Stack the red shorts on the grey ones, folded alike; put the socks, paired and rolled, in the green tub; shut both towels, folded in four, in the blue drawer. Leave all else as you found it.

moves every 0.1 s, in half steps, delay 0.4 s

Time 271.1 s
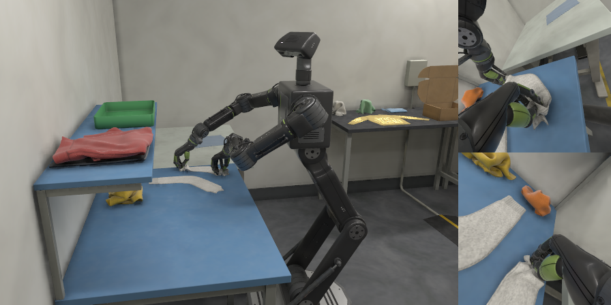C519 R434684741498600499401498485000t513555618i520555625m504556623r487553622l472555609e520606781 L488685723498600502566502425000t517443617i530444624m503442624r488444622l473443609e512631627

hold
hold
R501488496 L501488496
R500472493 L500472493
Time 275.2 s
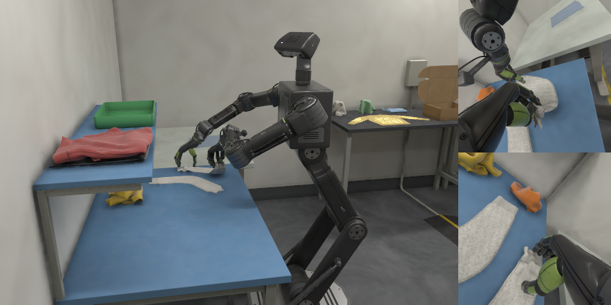C519 R439679739498600500400498505067t515506624i521588626m504588625r487588622l472591608e523606783 L484672715498600501567502425000t515441616i526444624m502442625r488446622l473445609e507626619

R503504500
hold
hold
hold
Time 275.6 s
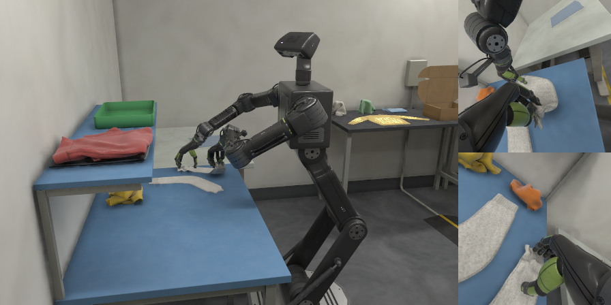C519 R440681739498600500400498506068t515505624i521588626m504588625r487589622l473590609e523606783 L484672715498600501567502425000t515441616i526444624m502442625r488446622l473445609e507626619

R501500498
R501504498
R502502497
hold
hold
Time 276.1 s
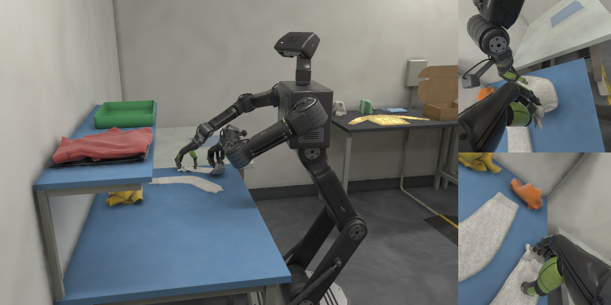C519 R440682740498600500400498506068t515505624i521588626m504588625r487589622l473591609e523607782 L484672715498600501567502425000t515441616i526444624m502442625r488446622l473445609e507626619

hold
R503500500
R503502500
hold
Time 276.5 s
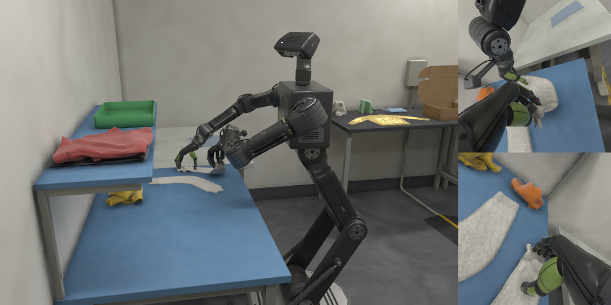C519 R440683739498600500400498506068t515505624i521588626m504588625r487589622l473591609e523607782 L484672715498600501567502425000t515441616i526444624m502442625r488446622l473445609e507626619

hold
hold
R501500498
hold
hold
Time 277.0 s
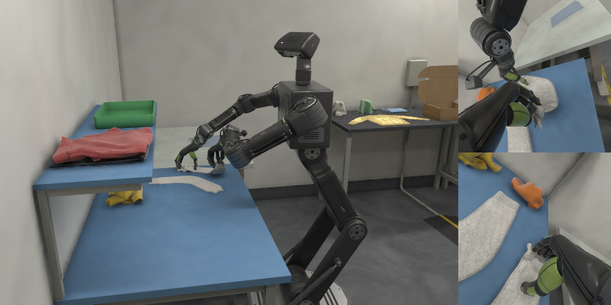C519 R440683740498600500400498506068t515505624i521588626m504588625r487589622l473591609e523607782 L484672715498600501567502425000t515441616i526444624m502442625r488446622l473445609e507626619

hold
Rt500501500
R504502498
R504504498
Rm500501500
hold
Rm501501500
hold
Rt500502500r500497500l500497501
Rt501514500i500494500m500496500r500494500l500495500
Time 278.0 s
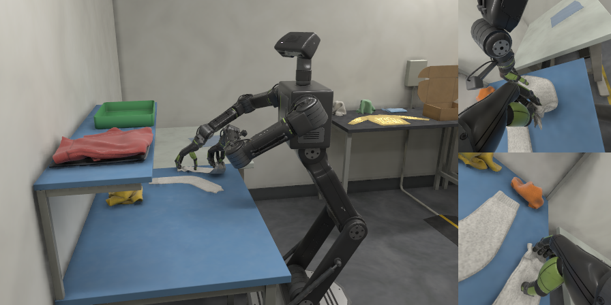C519 R440684739498600500400498506069t515505624i521588625m504589625r487589622l473591609e523608782 L484672715498600501567502425000t515441616i526444624m502442625r488446622l473445609e507626619

Rt501527498i500487500m500493500
Rt502536494i499481499m500489499l500497500
Rt502526495m500490499r500494500l500495500
Rt501510497i500493498r500495500
R506502499t499490502i500503500m500500501r500499500l500499500
Rt498476505i501511501m500506501r500504500l500504500
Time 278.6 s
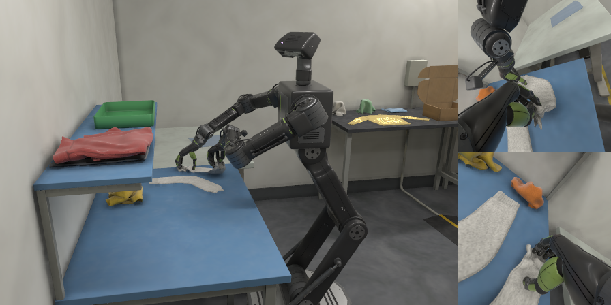C519 R440684739498600500400498506047t515520624i521580626m504584625r487584622l473585609e523608782 L484672715498600501567502425000t515441616i526444624m502442625r488446622l473445609e507626619

R506502499t498474504i500513501m500507501r500505500
Rt499480502i501512501m499507501l500503500
Rt500485500i500508500m499505500
Rt500488500i500505500m499503500l500501500
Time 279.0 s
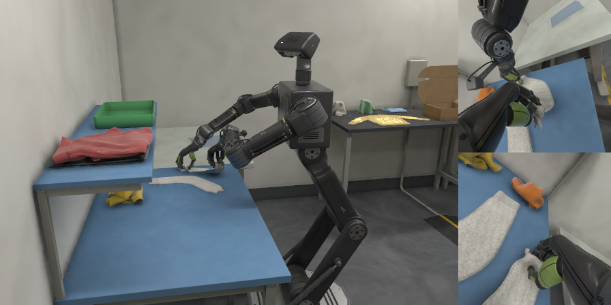C519 R440684739498600500400498506027t516533621i521572624m504577624r487580622l473582609e523608782 L484672715498600501567502425000t515441616i526444624m502442625r488446622l473445609e507626619

Rt501491500
Rt501500500i500497500m500497500r500498500l500498500
Rt501518499i500492500r500496500l500496500
R506504499t502536494i500483499m501492499
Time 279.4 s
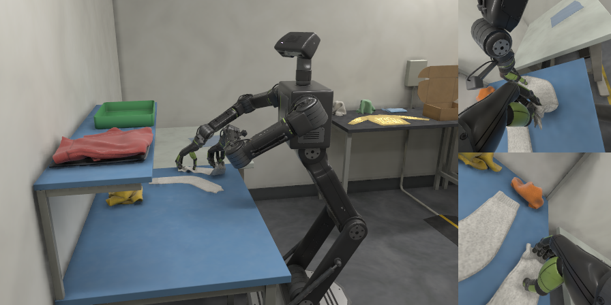C519 R440684739498600500400498506057t514512624i521585625m504584625r487584622l473586609e523608782 L484672715498600501567502425000t515441616i526444624m502442625r488446622l473445609e507626619

Rt504549486i499477497m501489498
Rt503535489i500480497m501488498r500495500l500495500
R504502498t501513496i500488498m500490499r500491500l500491500
Rt499494505i500497500m500493501r500488500l500488500
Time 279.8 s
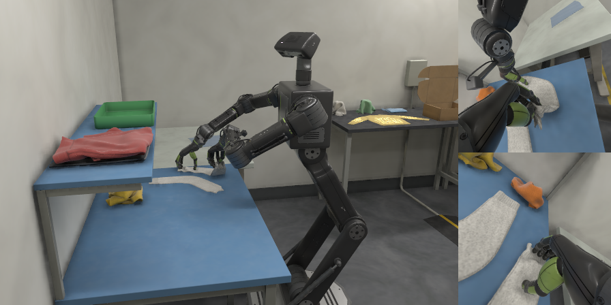C519 R440684739498600500400498506054t515513624i521582625m504583625r487581622l473583609e523608782 L484672715498600501567502425000t515441616i526444624m502442625r488446622l473445609e507626619

Rt498489507i500499501r500489500l500490500
Rt499488506i500500501m500499501
Rt499487504i500504501m500503501r500501500l500501500
R506502499t499481503i500511501m500508501r500509500l500508500
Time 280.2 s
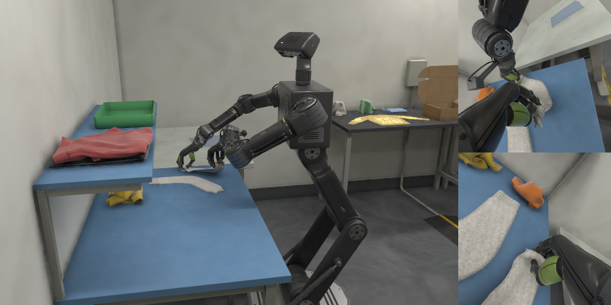C519 R440684739498600500400498506002t518550615i521565623m504570623r487574622l472576609e523608782 L484672715498600501567502425000t515441616i526444624m502442625r488446622l473445609e507626619

Rt499478502i500515501m500511501r500511500l500512500
Rt499479502i501514501m500510501r500510500l500510500
Rt500483501i501510501m500508501
Rt500487501i501506501m499505501
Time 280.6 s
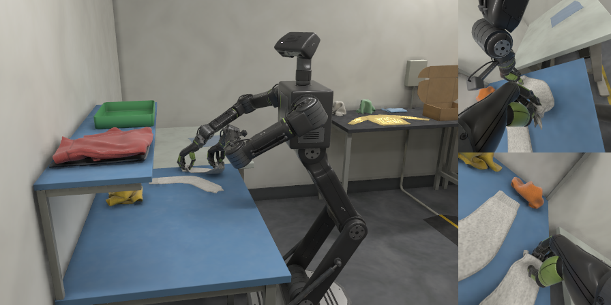C519 R440684739498600500400498506015t516536622i521565624m504568624r487567622l472570610e523608782 L484672715498600501567502425000t515441616i526444624m502442625r488446622l473445609e507626619

Rt500490500i500504500
Rt500499501i500502500r500497500l500497500
Rt501517498i499493499m500496499r500496500l500496500
R506504499t503535493i499483498m501491498
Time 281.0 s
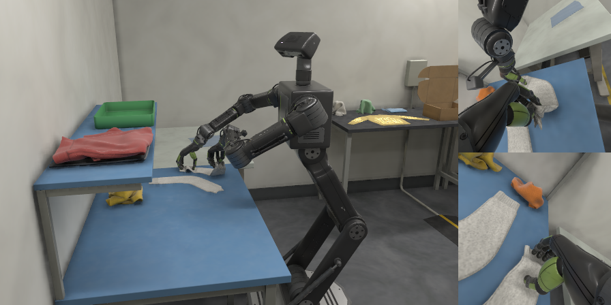C519 R440684739498600500400498506049t515515624i521580625m504580625r487579622l472581610e523608782 L484672715498600501567502425000t515441616i526444624m502442625r488446622l473445609e507626619

Rt505548484i499476495m501487497
Rt504536486i500480495m500488497r500496500l500496500
Rt501514496i500489498m500491499r500493500l500493500
Rt499497504i500496500m500496501r500492500l500492500
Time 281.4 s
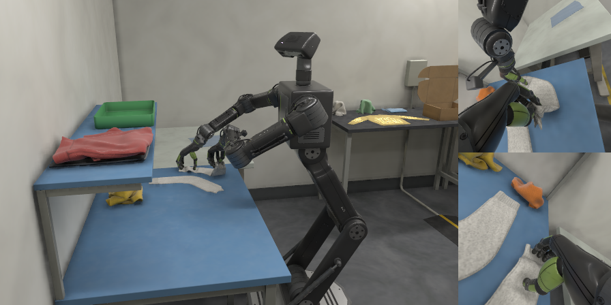C519 R440684739498600500400498506054t514512624i521581625m504581625r487577622l472579610e523608782 L484672715498600501567502425000t515441616i526444624m502442625r488446622l473445609e507626619

Rt498491506i500498501m500499502r500493500l500493500
Rt498490505m500499501r500495499l500495500
Rt499488504i500502501m500502501r500499500l500499500
R504502498t499483503i500508501m500506501r500505500l500505500
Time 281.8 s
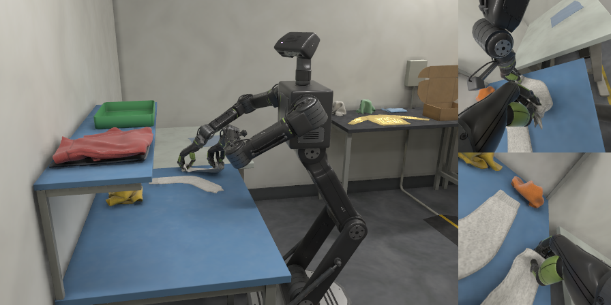C519 R441684740498600500400498506000t518550616i521564623m504567623r487571622l472573610e523608782 L484672715498600501567502425000t515441616i526444624m502442625r488446622l473445609e507626619

Rt499480503i500511501m500508501r500509500l501509500
Rt499482502i500511501m500508501r500508500l501508500
Rt500485502i501509501m500506501
Rt500488501i501506501m500505501
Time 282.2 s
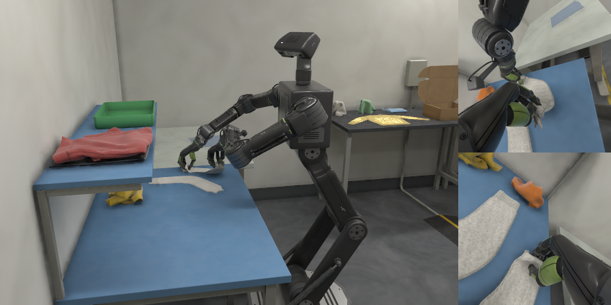C519 R441684739498600500400498506011t516538622i521563624m504566624r487566622l472568610e524608782 L484672715498600501567502425000t515441616i526444624m502442625r488446622l473445609e507626619

Rt500490501
R506504499t500492501
Rt500500501i500497501m500497501r500498500l500498499
Rt502518497i499492499m500496499r500497500l500497499
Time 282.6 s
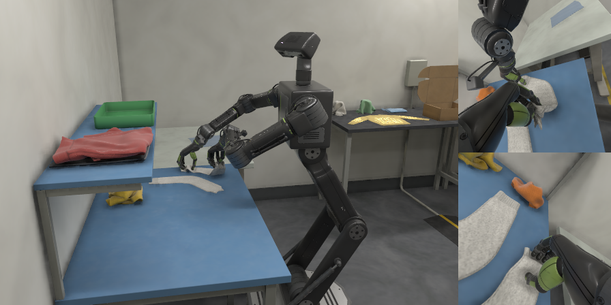C519 R441684739498600500400498506036t515523624i521574625m504574625r487574622l473576610e523608782 L484672715498600501567502425000t515441616i526444624m502442625r488446622l473445609e507626619

Rt503535490i499483496m500491497
R506506499t505546482i499477493m500487496r500496500l500497500
Rt503528489i500484496r500495500l500495500
Rt501506499i500494499m500494500r500494500l500494500
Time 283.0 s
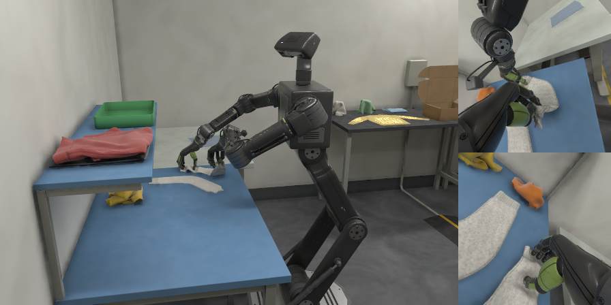C519 R441684739498600500400498506044t514516625i521576626m504575626r487573622l473575609e524608782 L484672715498600501567502425000t515441616i526444624m502442625r488446622l473445609e507626619

Rt500497503i500496500m500498501r500494500l500494500
Rt499494504i500498501r500494500l500494500
Rt499493504i500499501m500500501r500497500l500497500
Rt499489504i500503501m500503501r500502500l500502500
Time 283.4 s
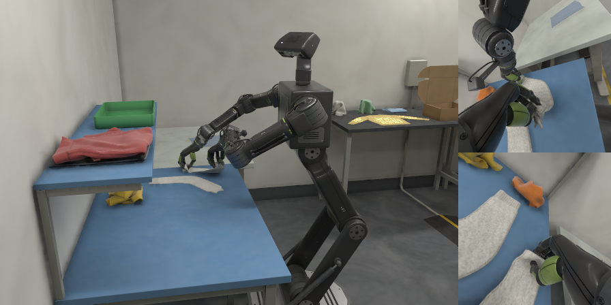C519 R441684739498600500400498506000t517548617i521562623m504564622r487568622l473570609e524608782 L484672715498600501567502425000t515441616i526444624m502442625r488446622l473445609e507626619

Rt499484503i500507501m500506501r500506500l500507500
Rt499484503i500509502m500506502r500507500l500507500
Rt499485502i500509501m500506501
Rt500488502i500507501m500504501
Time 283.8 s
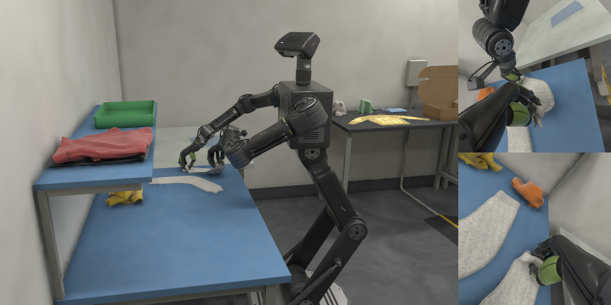C519 R441684739498600500400498506005t516542621i521561624m504563624r487562622l473564609e524608783 L484672715498600501567502425000t515441616i526444624m502442625r488446622l473445609e507626619

Rt500490501
R506504499t500492501
Rt500493501
Rt500499500r500497500l500497500
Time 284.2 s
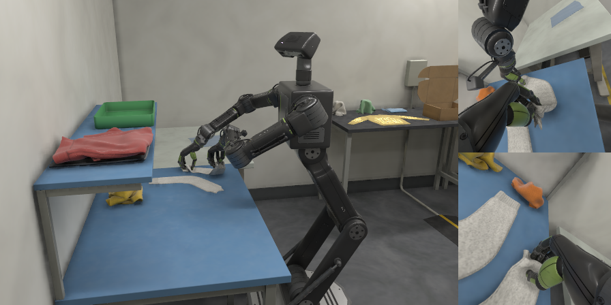C519 R441684739498600500400498506027t515527624i521569625m504569625r487569622l473571609e524608783 L484672715498600501567502425000t515441616i526444624m502442625r488446622l473445609e507626619

Rt501512498i500494499m500497499r500496500l500496500
Rt503527493i500486497m500493498
Rt505540484i500479494m500489497
Rt504535483i499480493m500489496r500498500l500498500
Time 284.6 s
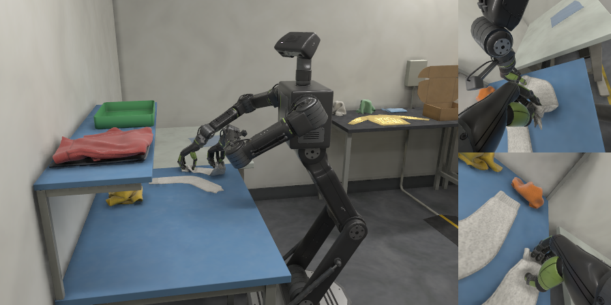C519 R441684739498600500400498506034t515522624i521572625m504571625r487570622l473572609e524608783 L484672715498600501567502425000t515441616i526444624m502442625r488446622l473445609e507626619

Rt502517492i499489496m500492498r500496500l500496500
R504500498t501509497i499492498m500496500r500495500l500495500
Rt500502500i500495499m500499501
Rt500500501
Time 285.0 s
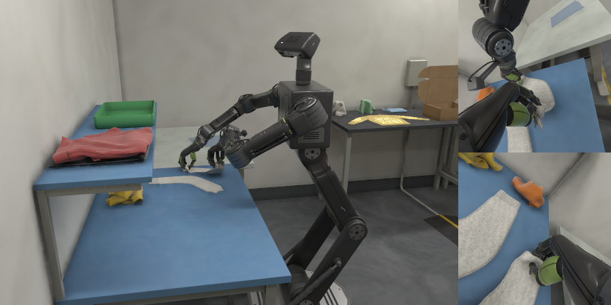C519 R441684739498600500400498506001t517546618i521560623m504563623r487566622l472568609e524608783 L484672715498600501567502425000t515441616i526444624m502442625r488446622l473445609e507626619

Rt500494503i501499501m500501501r500501500l500501500
Rt499487504i501502501m500503501r500504500l500504500
R506502499t499485504i501504502m500504502
Rt499486503i500505501l500503500
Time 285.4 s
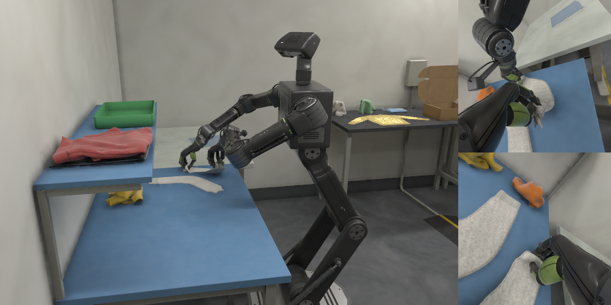C519 R441684739498600500400498506001t516545619i520561624m504561624r487561622l472563609e524608783 L484672715498600501567502425000t515441616i526444624m502442625r488446622l473445609e507626619

Rt499489502i500506501m500503501
Rt500491502i500505501m500503501
Rt500492502
Ri500502501
hold
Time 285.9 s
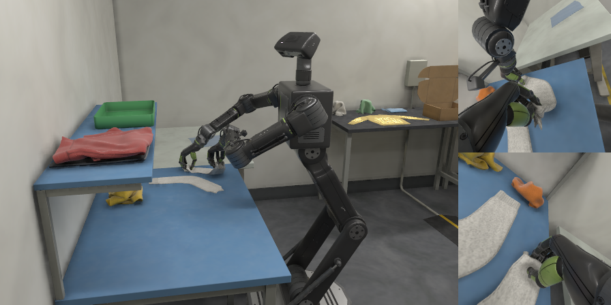C519 R442684739498600500400498506015t515533623i521562625m504564625r487565622l472567609e524608783 L484672715498600501567502425000t515441616i526444624m502442625r488446622l473445609e507626619

hold
hold
R504502498i500499500m501500500
R504498498t501504500i500494500m500495500r500494500l500495500
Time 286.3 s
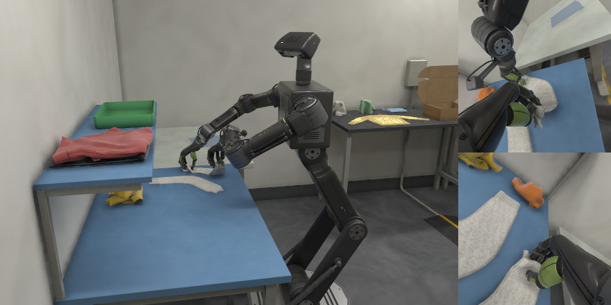C519 R441684739498600500400498506023t515528625i521566626m504566626r487565622l472567609e524608783 L484672715498600501567502425000t515441616i526444624m502441625r488446622l473445609e507626619

Rt500507500i500493500m500494500
R503498500t500508499i500493499r500494500
Rt500507499i500493499m500494499r500494500l500495500
Rt500506500i500494500m500494500r500494500
Rt500505500i500495500r500494500l500495500
Rt500505500i500495500m500495500r500494499l501495500
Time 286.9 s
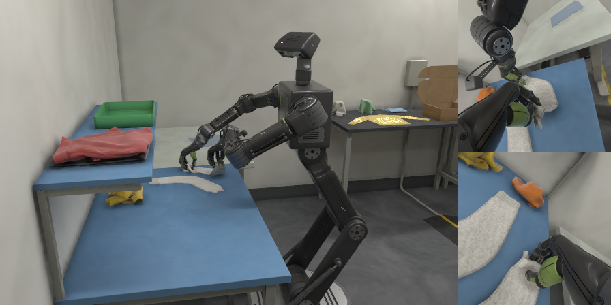C519 R442683739498600500400498506018t515529625i521562626m504563626r487561622l472563609e524607783 L484672715498600501567502425000t515441616i526444624m502441625r488446622l473445609e507626619

Rt500507499i500493499m500494499r500494500l501495500
Rm500494499r500495500l500495500
Rt500505499i500493498m500494499l500495500
Rt500504499i500497499m500494499l500495500
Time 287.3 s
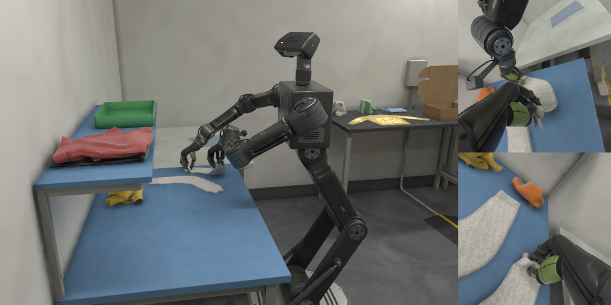C519 R442683739498600500400498506005t515536625i521555626m504556626r487554622l472558609e524607783 L484672715498600501567502425000t515441616i526444624m502441625r488446622l473445609e507626619

Rt501509497i499495498m500498498
Rt501516495i499492497m501497497
Rt502521493i499489496m501496497
hold
